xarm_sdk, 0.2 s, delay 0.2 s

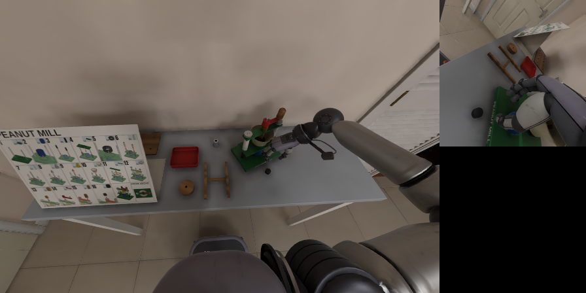R 395 -228 110, 1 1 -100, 7 100 1, 35, tips 13 16 104, 20 64 105, 5 63 105, -9 34 56. Base. Head -4 54. Camera 123 -7 574, 59 -4 -81, -7 -100 0
arm.set_servo_cartesian([395.4, -228.0, 110.1, 179.7, 0.3, 176.2])
arm.set_gripper_position(367)
arm.move_thumb(13.0, 16.0, 104.3)
arm.move_index(20.3, 63.8, 105.5)
arm.move_middle(5.1, 63.0, 105.1)
arm.move_ring(-8.6, 33.7, 55.7)
base.move(0.0, 0.0, 0.0)
head.move(-3.8, 54.0)

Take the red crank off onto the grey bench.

arm.set_servo_cartesian([432.6, -216.1, 211.1, 179.9, 0.1, 180.2])
arm.set_gripper_position(379)
arm.move_thumb(13.0, 15.4, 104.3)
arm.move_index(20.5, 63.6, 105.5)
arm.move_middle(5.5, 63.2, 105.1)
arm.move_ring(-8.6, 33.8, 55.9)
